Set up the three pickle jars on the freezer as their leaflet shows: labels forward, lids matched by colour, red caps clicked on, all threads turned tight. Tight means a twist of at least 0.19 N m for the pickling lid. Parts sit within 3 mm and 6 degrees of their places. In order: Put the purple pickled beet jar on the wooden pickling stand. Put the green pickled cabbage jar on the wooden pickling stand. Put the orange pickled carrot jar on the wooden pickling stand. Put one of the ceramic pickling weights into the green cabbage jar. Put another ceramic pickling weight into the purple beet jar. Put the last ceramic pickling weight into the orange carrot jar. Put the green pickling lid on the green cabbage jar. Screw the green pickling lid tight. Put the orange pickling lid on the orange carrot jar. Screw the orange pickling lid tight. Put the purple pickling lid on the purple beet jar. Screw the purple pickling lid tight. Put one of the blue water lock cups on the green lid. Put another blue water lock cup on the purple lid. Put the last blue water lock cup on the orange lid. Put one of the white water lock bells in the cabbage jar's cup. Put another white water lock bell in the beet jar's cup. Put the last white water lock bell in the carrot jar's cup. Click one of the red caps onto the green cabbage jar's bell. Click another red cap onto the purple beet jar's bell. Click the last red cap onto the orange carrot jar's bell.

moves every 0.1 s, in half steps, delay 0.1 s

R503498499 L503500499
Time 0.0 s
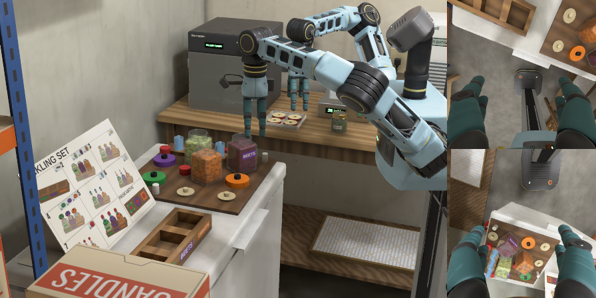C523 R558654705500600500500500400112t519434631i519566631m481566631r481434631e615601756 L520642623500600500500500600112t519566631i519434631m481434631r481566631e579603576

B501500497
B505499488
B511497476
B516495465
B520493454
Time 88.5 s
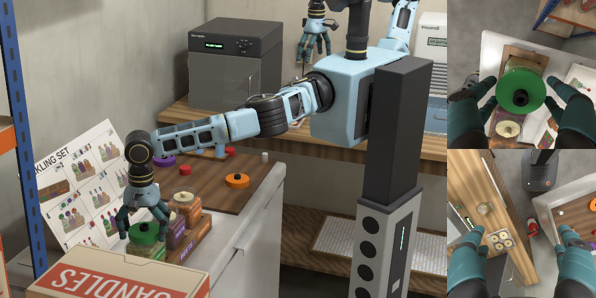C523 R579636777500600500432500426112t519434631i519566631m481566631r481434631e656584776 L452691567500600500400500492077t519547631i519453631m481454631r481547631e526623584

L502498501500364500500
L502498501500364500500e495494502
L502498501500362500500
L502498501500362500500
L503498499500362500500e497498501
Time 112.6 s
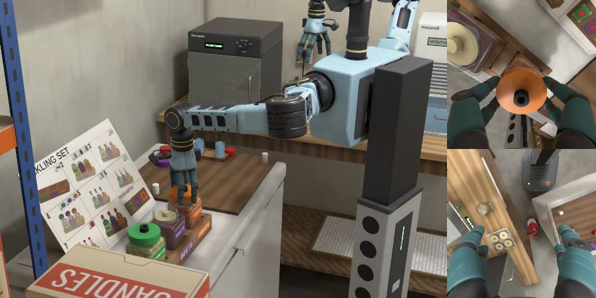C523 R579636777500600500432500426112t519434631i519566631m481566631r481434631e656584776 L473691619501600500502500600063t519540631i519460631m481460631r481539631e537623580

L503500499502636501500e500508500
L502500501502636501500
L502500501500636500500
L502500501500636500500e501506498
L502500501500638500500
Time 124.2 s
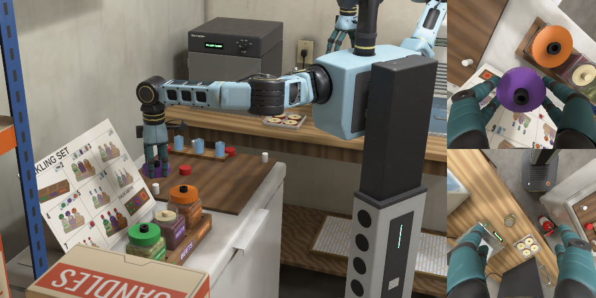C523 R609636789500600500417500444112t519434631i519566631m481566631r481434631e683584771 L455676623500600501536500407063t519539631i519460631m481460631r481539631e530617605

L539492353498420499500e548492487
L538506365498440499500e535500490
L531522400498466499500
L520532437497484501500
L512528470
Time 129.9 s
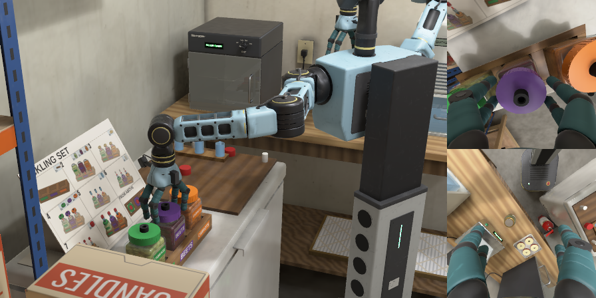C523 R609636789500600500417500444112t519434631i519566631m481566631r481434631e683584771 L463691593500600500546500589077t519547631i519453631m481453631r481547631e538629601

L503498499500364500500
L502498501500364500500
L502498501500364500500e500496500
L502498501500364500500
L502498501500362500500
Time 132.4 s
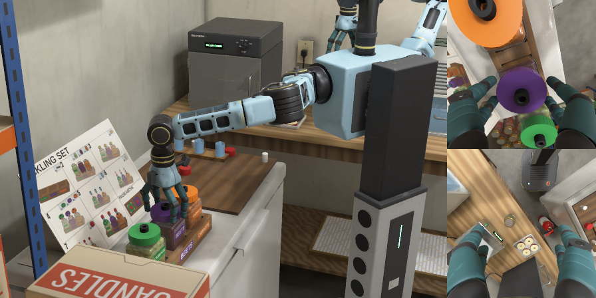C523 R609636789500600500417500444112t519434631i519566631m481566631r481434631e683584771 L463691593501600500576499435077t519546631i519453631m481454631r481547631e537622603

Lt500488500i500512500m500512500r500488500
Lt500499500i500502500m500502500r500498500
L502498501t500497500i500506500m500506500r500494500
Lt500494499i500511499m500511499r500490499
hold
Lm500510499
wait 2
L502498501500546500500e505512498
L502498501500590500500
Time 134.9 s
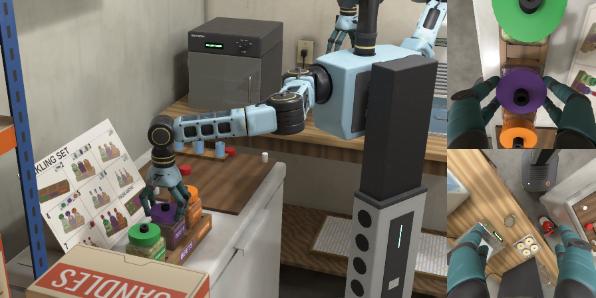C523 R609636789500600500417500444112t519434631i519566631m481566631r481434631e683584771 L463691593500600500413500550064t519540631i519460631m481461631r481540631e538628601

L500498500500636500500
L500498500499636502500e498508499
L500498500500636500500
L502498501500636500500
L502500501500638500500e500504500
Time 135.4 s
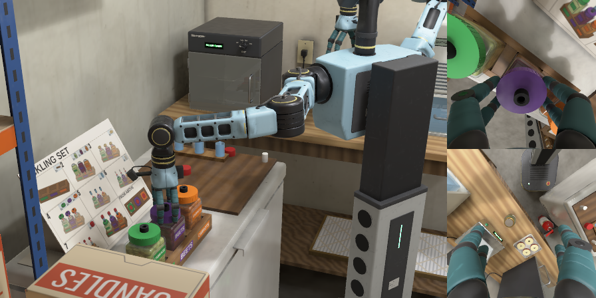C523 R609636789500600500417500444112t519434631i519566631m481566631r481434631e683583772 L463691593500600500497500600064t519540631i519460631m481461631r481540631e538629601

L502500501500638500500
L501498503500630500500
L502498501500592500500
L502498501500550500500e500504500
hold
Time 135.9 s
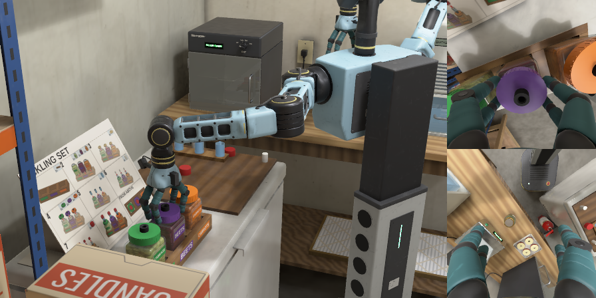C523 R609636789500600500417500444112t519434631i519566631m481566631r481434631e683584771 L463691593500600500574500567063t520540631i519460631m481461631r481540631e538629601

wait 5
L503498503
hold
hold
hold
Lt499496500i501507500m501507500r501493500
Lt500499500i500502500m500502500r500498500
Lt500501500i500499500m500499500r500501500
Lt500503500i500497500m500497500r500503500
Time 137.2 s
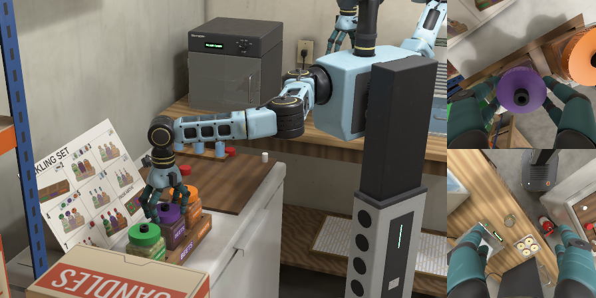C523 R609636789500600500417500444112t519434631i519566631m481566631r481434631e683584771 L463691593500600500577500564064t520540631i519459631m481460631r481540631e539630601

Lt500505500i500496500m500496500r500505500
Lt500508500i500492500m500492500r500508500
Lt499506500i500495500r500506500
Lm500496500
hold
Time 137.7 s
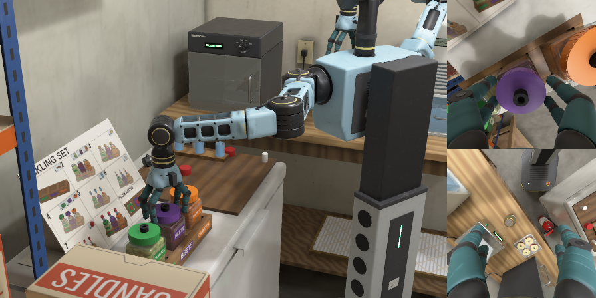C523 R609636789500600500417500444112t519434631i519566631m481566631r481434631e683584771 L463691593500600500577500563079t519548631i519452631m481452631r481547631e538630601

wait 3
L502480501
L501458503
L503438512502500501500
L504428528502498501500t500493500i500506500m500506500r500494500
L508428568504496502500t500487500i500512500m500512500r500488500e512484499
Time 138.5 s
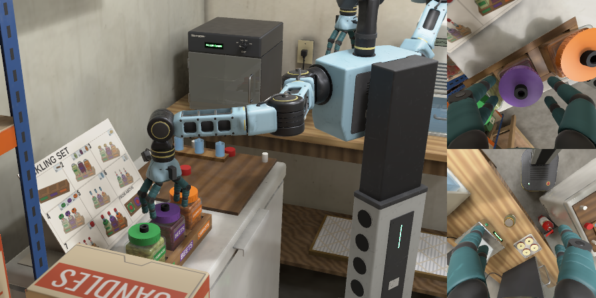C523 R609636789500600500417500444112t519434631i519566631m481566631r481434631e683584771 L463684594500600500577500563079t519548631i519452631m481452631r481548631e539627601

L512434607504496502500t500487500i500512500m500512500r500488500e512486499
L516448637504494502500t500493500i500512500m500512500r500488500e507492499
L520464652505494503500t500495500i500505500m500505500r500495500e504492500
L526478659505494503500t500496500i500505500m500505500r500495500e493500501
L529488661505494503500t500494500i500509499m500509499r500492499
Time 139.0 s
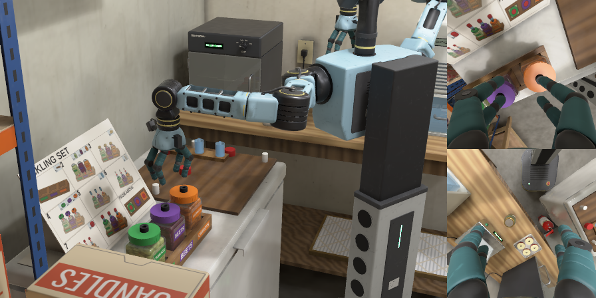C523 R609636789500600500417500444112t519434631i519566631m481566631r481434631e683584771 L465673619497600502575501566051t519533631i519466631m481466631r481534631e541624601

L531498662505494503500t500499500i500501500m500501500r500499500
L534504661507494503500i500499500m500501500r500500501
L535512662507496503500t500501500i500498500m500498500r500502500
L538516661507496503500e441504519
L541520660507494503500e429510525
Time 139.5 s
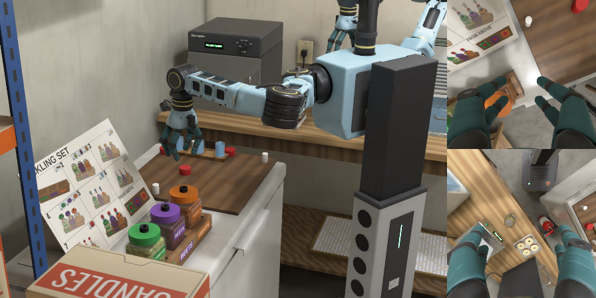C523 R609636789500600500417500444112t519434631i519566631m481566631r481434631e683584771 L471673653494600504572501569046t519531631i519469631m481469631r481531631e532624604

L543524659507494503500
L547528656507494503500
L549532657507496503500
L550536653507496503500
L550538653507494503500
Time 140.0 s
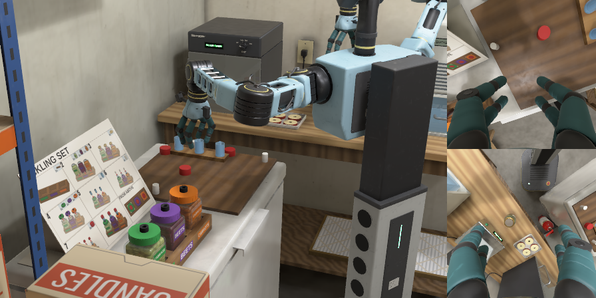C523 R609636789500600500417500444112t519434631i519566631m481566631r481434631e683584771 L480679687492599507569501572046t519531631i519469631m481469631r481531631e512625614

L554542650507494503500
L557546649506494505500
L558552646506494505500
L559556644
L559560635505496503500e445554642
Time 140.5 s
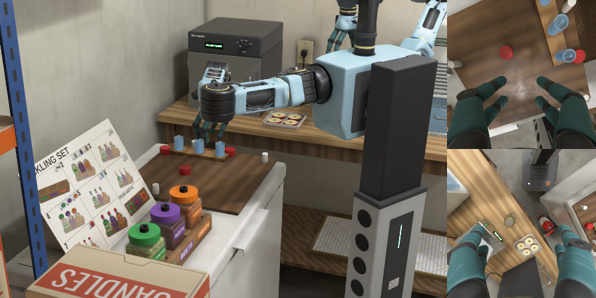C523 R609636790500600500417500444112t519434631i519566631m481566631r481434631e683584771 L491690721488599509566501575046t519531631i519469631m481469631r481531631e491634640

L558562623505496503500e463550633
L549558595e479536607
L536548565e491530573
L521530536
hold
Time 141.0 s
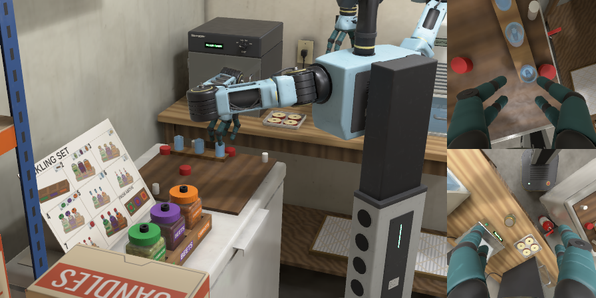C523 R609636790500600500417500444112t519434631i519566631m481566631r481434631e683584771 L500701741487599510564500577046t519531631i519469631m481469631r481531631e486642661

hold
hold
hold
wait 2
L499500497
hold
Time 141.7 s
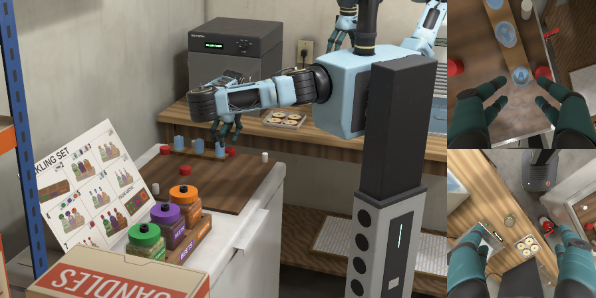C523 R609636790500600500417500444112t519434631i519566631m481566631r481434631e683584771 L500702741487599511564500576046t519531631i519469631m481469631r481531631e486643662

hold
hold
L501512498
L501524498
L501534498
L501536498
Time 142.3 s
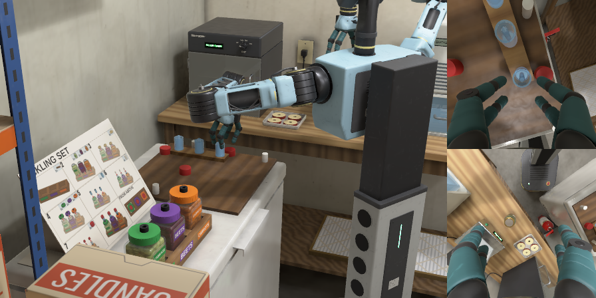C523 R609636790500600500417500444112t519434631i519566631m481566631r481434631e683584771 L500705741487599511564500576046t519531631i519469631m481469631r481531631e486644662

L502526496
hold
L503502499
Lt500495500i500506500m500506500r500494500
Lt500496500i500503500m500503500r500497500
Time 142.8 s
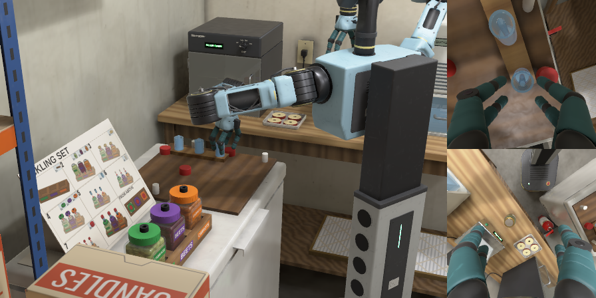C523 R609636790500600500417500444112t519434631i519566631m481566631r481434631e683584771 L500709741487599511564500577044t519530631i519470631m481470631r481530631e487645662

Lt500496500i500507499m500507499r500493499
Lt500496500i500504500m500504500r500496500
Lt500496500i500504500m500505500r500496500
Lt500496500i500504500m500504500r500496500
Lt500496500i500504500m500504500r500496500
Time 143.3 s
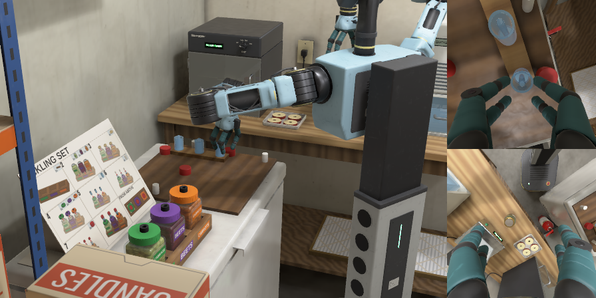C523 R609636790500600500417500444112t519434631i519566631m481566631r481434631e683584771 L500709741487599511564500576032t519524631i519476631m481476631r481524631e487645662

Lt500501500i500499500m500503500r500496500
Lt500498499i500504499m500503499
Lt500495498i500509497m500507498r500494498
Lt500491498i500514496m500511497r500490497
Lm500509497r500491497
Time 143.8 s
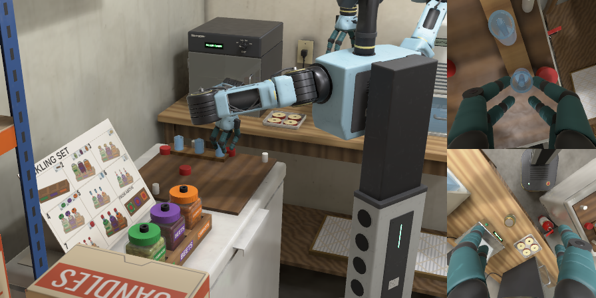C523 R609636790500600500417500444112t519434631i519566631m481566631r481434631e683584771 L500709741487599511564500576028t519522630i519478630m481485629r481516629e487645662

Lt500491498i500513497m500507498r500493498
hold
Li500514496
hold
hold
L501480498
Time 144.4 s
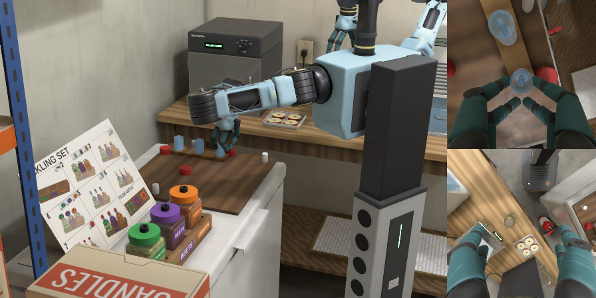C523 R609636790500600500417500444112t519434631i519566631m481566631r481434631e683584771 L500709741487599511564500576028t519522630i519478631m481492627r481510627e487645662

L498458495
L480442476499492502500
L459436450499484502500
L437438418500476500500
L421442391500472500500
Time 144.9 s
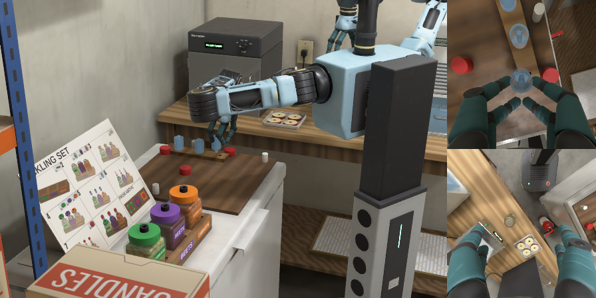C523 R609636790500600500417500444112t519434631i519566631m481566631r481434631e683584771 L494698734486598510559500581028t519522630i519478631m481492627r481510627e487640653

L412446371500468500500
L412450362500466500500
L416454358498466499500
L422456354497466501500e574460391
L428458350497466501500e581470401
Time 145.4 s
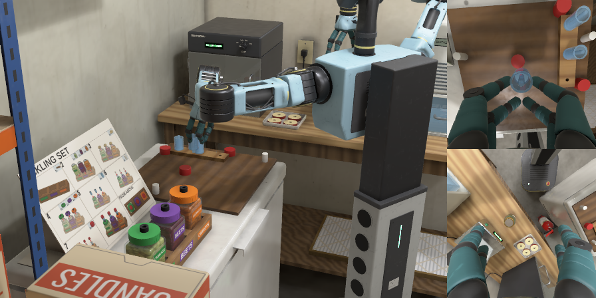C523 R609636790500600500417500444112t519434631i519566631m481566631r481434631e683584771 L474687703483598507536500593028t519522630i519478631m481492627r481510627e499629627

L434460348497466501500e584474413
L437464345500466500500
L443464342500466500500
L447464339500466500500
L454464338497466501500e577488456
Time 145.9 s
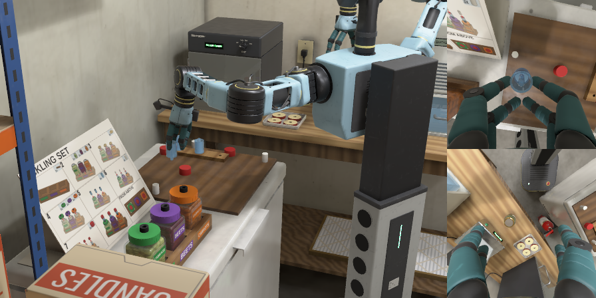C523 R609636789500600500417500444112t519434631i519566631m481566631r481434631e683583772 L462680673483598503514499599028t519522630i519478631m481492627r481510627e518624610

L458466338497466501500e569494466
L464466336497466501500e561496473
L469466334497464501500e557494478
L476468333497466501500
L481470331497466501500
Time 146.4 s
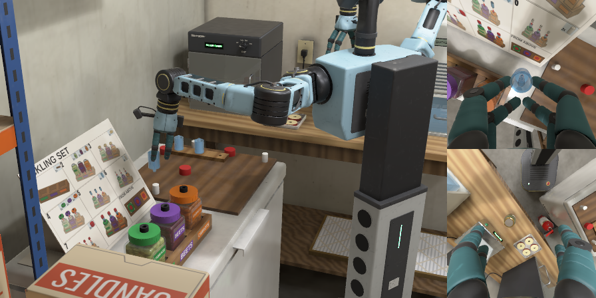C523 R609636789500600500417500444112t519434631i519566631m481566631r481434631e683584771 L454673638482598499489499599027t519522630i519478631m481492627r481510627e532623604

L486470330497466501500
L493472329498466499500e528496493
L499474330497466501500e518498495
L506478329497466501500e511502496
L511480329497466501500
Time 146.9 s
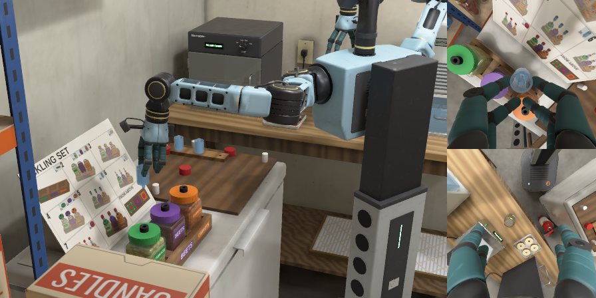C523 R609636789500600500417500444112t519434631i519566631m481566631r481434631e683584771 L452667598484599494463499593027t519522630i519478631m481492627r481510627e537622602

L517486334497470501500
L523492345497476501500
L524502377497484501500
L521510411
L515510449
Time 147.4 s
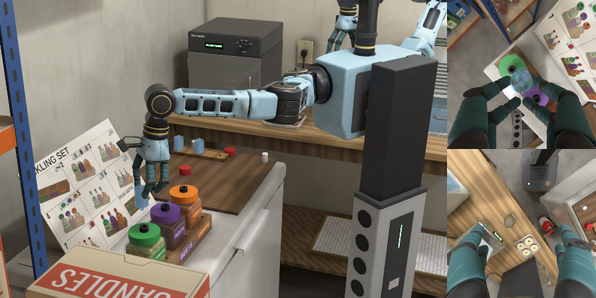C523 R609636789500600500417500444112t519434631i519566631m481566631r481434631e683584771 L456667571485599492451499587027t519522630i519478631m481492627r481510627e535622603

L506506477
hold
hold
hold
hold
hold
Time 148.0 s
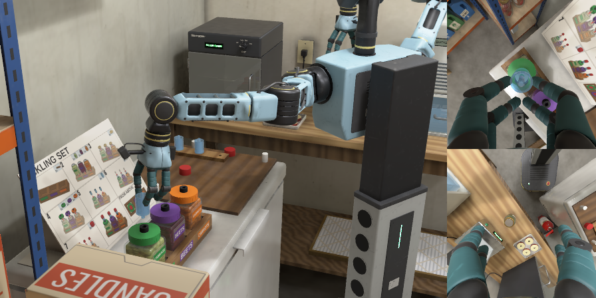C523 R609636789500600500417500444112t519434631i519566631m481566631r481434631e683584771 L456668569485598491450500587027t519522630i519478631m481492627r481510627e535622603

L504498502
hold
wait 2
L503512503
L503526503
L503534503
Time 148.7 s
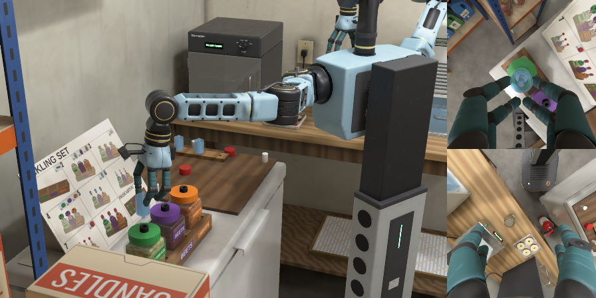C523 R609636789500600500417500444112t519434631i519566631m481566631r481434631e683584771 L457669569485598491450500587027t519522630i519478631m481492627r481510627e536623603

L501536503
L504534502
L502530501
L504518502
Lt500494499i500511497e501512498
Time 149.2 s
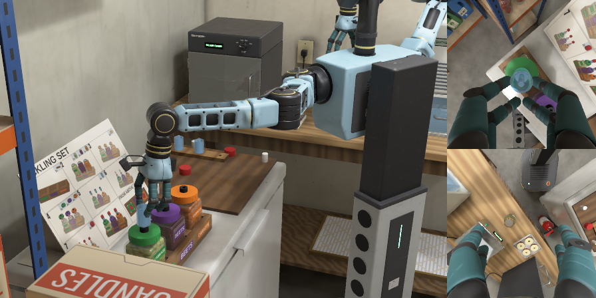C523 R609636789500600500417500444112t519434631i519566631m481566631r481434631e683584771 L457677569485598491450500587027t519522630i519478631m481492627r481510627e536625602

Lt500498500i500504499
L502498501t500501500i500499500m500499500r500501500
Lt500503500i500497500m500497500r500503500
Lt500505500i500495500m500494501r500506501
Lt500509500i500491500m500484503r500515503
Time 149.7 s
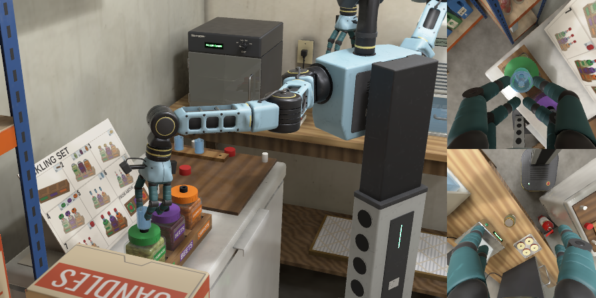C523 R609636789500600500417500444112t519434631i519566631m481566631r481434631e683584771 L457677569485598491450500587032t519524631i519476631m481490627r481511627e536627602

Lt500505500i500495500m500483503r500516503
Lm500486502r500513502
Lm500492501r500508501
hold
Lm500497501
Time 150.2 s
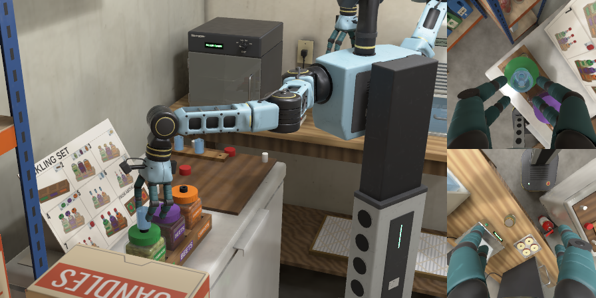C523 R609636789500600500417500444112t519434631i519566631m481566631r481434631e683584771 L457677569485598491450500587044t519530631i519470631m481472630r481528631e536627602

hold
hold
L502478501
L503456503
L501434512501500498500
L502422529t500501500i500499500m500499500r500502500
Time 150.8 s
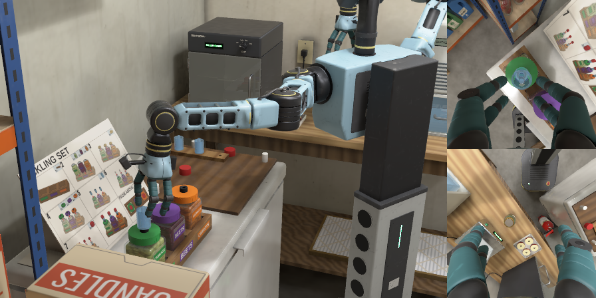C523 R609636789500600500417500444112t519434631i519566631m481566631r481434631e683584771 L457671570485598491450500587044t519530631i519470631m481470631r481529631e536624602

L501422569502500496500
L501430608
L503452640502500496500e513480500
L506474659503500495500
L509494667504500495500
